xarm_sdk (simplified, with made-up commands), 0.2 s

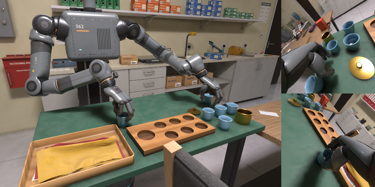R 440 40 52, 0 1 -100, 87 50 0, 45, tips 17 17 123, 26 78 125, 6 78 124, -13 41 57. L 468 511 53, 0 1 -100, -87 -49 -1, 41, tips 17 -18 123, 26 -76 125, 6 -76 124, -13 -40 67. Base. Camera 1052 -159 381, -86 39 -34, 42 91 1
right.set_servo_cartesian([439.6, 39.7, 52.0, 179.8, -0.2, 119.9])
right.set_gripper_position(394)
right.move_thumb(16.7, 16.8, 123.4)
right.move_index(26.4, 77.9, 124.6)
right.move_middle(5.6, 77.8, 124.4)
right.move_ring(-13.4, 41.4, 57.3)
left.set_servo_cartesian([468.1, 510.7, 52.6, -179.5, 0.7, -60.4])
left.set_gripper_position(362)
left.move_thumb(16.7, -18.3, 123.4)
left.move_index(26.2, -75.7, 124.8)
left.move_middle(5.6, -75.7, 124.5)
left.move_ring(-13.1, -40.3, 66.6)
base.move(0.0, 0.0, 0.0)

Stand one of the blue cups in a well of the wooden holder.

right.set_servo_cartesian([441.2, 42.6, 72.9, 179.9, -0.3, 120.0])
right.set_gripper_position(262)
right.move_thumb(17.7, 27.9, 121.7)
right.move_index(25.5, 72.1, 123.9)
right.move_middle(5.6, 73.0, 123.6)
right.move_ring(-13.3, 41.3, 57.3)
left.set_servo_cartesian([466.7, 510.8, 74.5, -179.5, 0.7, -57.9])
left.set_gripper_position(406)
left.move_thumb(16.8, -15.8, 123.4)
left.move_index(26.1, -78.3, 124.8)
left.move_middle(5.6, -78.3, 124.5)
left.move_ring(-13.1, -40.3, 66.7)
